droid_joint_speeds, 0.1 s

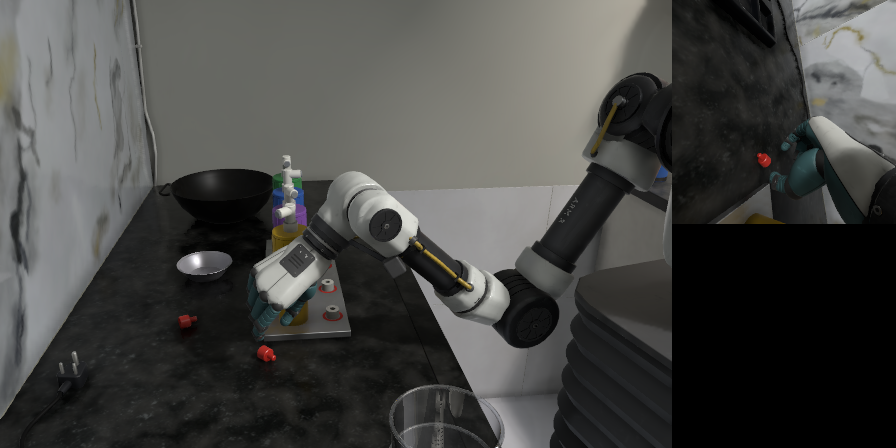R joints 27 4 109 4 -89 -39, 555 -268 61, 23 -37 -90, 85 52 0, 22, tips 15 21 124, 15 73 125, 6 44 74, -10 40 66, -21 39 59. Torso joints 323. Base. Camera 684 424 503, -29 -88 -37, -95 31 0

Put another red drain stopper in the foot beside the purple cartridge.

[-0.09, 0.05, -0.12, 0.11, 0.20, -0.05, 0.79, -0.001, 0.022, 0.000, 0.001, -0.030, 0.000, 0.000, 0.000, 0.000, 0.000, 0.000, 0.000, 0.000, 0.000, 0.000, 0.000, 0.000, 0.000, 0.00]
